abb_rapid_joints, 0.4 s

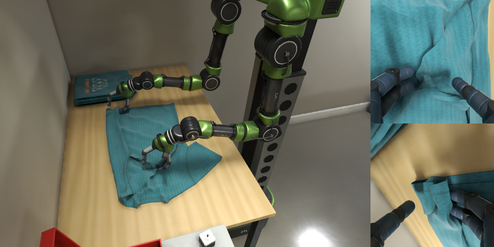R joints 6 2 98 -7 -26 -159, 660 -274 860, 59 5 -81, -78 31 -54, 48, tips 0 -34 145, 12 33 146, -12 31 146. L joints -2 -12 118 8 -41 162, 539 199 865, 44 4 -90, 87 -25 42, 53, tips 0 37 145, 12 -34 147, -12 -33 147. Torso joints 609. Base. Camera 627 953 1716, -22 -74 -64, -96 28 1
T_ROB_R: MoveAbsJ [6.2,2.0,98.4,-7.3,-26.2,-158.9], vmax, fine, tool0;
T_ROB_R: g_MoveTo 48.1;
T_ROB_R: Set_thumb [0.0,-33.6,145.3];
T_ROB_R: Set_index [11.5,32.5,146.3];
T_ROB_R: Set_middle [-11.5,30.9,146.3];
T_ROB_L: MoveAbsJ [-2.4,-12.0,118.4,8.0,-41.5,162.4], vmax, fine, tool0;
T_ROB_L: g_MoveTo 53.4;
T_ROB_L: Set_thumb [0.0,37.0,145.3];
T_ROB_L: Set_index [11.5,-33.9,146.7];
T_ROB_L: Set_middle [-11.5,-33.2,146.5];
Set_torso [609.0];
Set_base [0.0,0.0,0.0];

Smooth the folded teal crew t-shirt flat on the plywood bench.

T_ROB_R: MoveAbsJ [6.3,1.9,99.1,-6.6,-27.7,-159.5], vmax, fine, tool0;
T_ROB_R: g_MoveTo 53.1;
T_ROB_R: Set_thumb [0.0,-35.8,145.7];
T_ROB_R: Set_index [11.5,35.2,146.6];
T_ROB_R: Set_middle [-11.5,34.8,146.3];
T_ROB_L: MoveAbsJ [-2.1,-11.9,119.0,9.0,-43.4,161.7], vmax, fine, tool0;
T_ROB_L: g_MoveTo 56.7;
T_ROB_L: Set_thumb [0.0,38.3,145.4];
T_ROB_L: Set_index [11.5,-36.0,146.9];
T_ROB_L: Set_middle [-11.5,-37.0,146.9];
Set_base [0.2,0.0,0.0];
